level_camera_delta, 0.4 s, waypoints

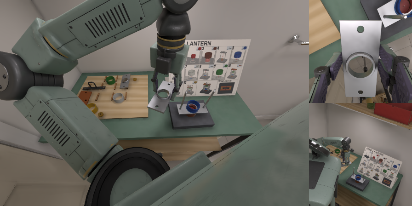R 37 256 259, 0 100 1, 91 0 -41, 58. Base. Head -27 52. Camera 480, 0 79 62, 100 0 0

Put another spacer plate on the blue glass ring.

R571492512500556499489 B500500500
